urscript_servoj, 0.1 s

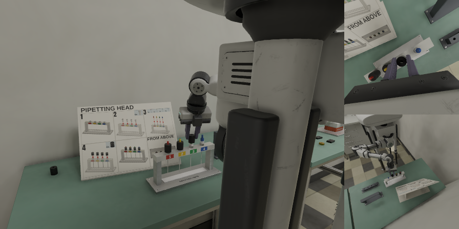R joints 91 96 -77 135 85 -87 -113, 619 -156 176, 32 -13 -94, -38 -93 0, 25. Torso joints 642. Base. Camera 11 322 449, 82 -52 -24, -54 -84 1
servoj([1.5805, 1.6815, -1.3495, 2.3501, 1.4753, -1.5119, -1.9686])
rq_move(197)
set_torso([0.642])
set_base([0.000, 0.000, 0.0000])

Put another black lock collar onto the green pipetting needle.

servoj([1.5815, 1.6742, -1.3641, 2.3575, 1.4596, -1.5066, -1.9633])
rq_move(217)
